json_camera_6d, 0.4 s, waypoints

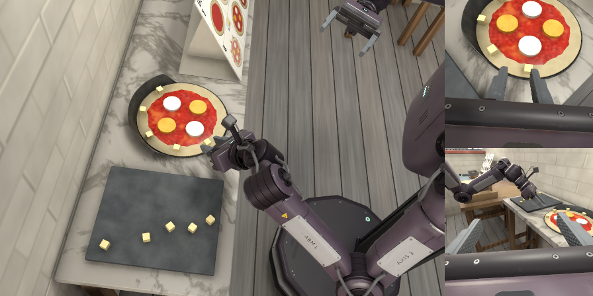R 318 -286 1029, -58 70 -42, -80 -58 15, 110. L -27 -8 984, -54 -15 83, 76 -51 40, 32. Base. Camera 905, 9 -52 -85
{"right": {"position": [0.318, -0.286, 1.029], "rotation": [0.134, -0.424, -0.896, -0.804, -0.575, 0.152], "gripper": 0.110}, "left": {"position": [-0.027, -0.008, 0.984], "rotation": [-0.362, -0.846, -0.391, 0.759, -0.511, 0.404], "gripper": 0.032}, "base": [0.000, 0.000, 0.000]}

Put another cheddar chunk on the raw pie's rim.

{"right": {"position": [0.318, -0.285, 1.028], "rotation": [0.135, -0.421, -0.897, -0.803, -0.576, 0.150], "gripper": 0.110}, "left": {"position": [-0.017, 0.125, 0.905], "rotation": [-0.426, -0.808, -0.407, 0.688, -0.582, 0.433], "gripper": 0.032}, "base": [0.000, 0.000, 0.000]}
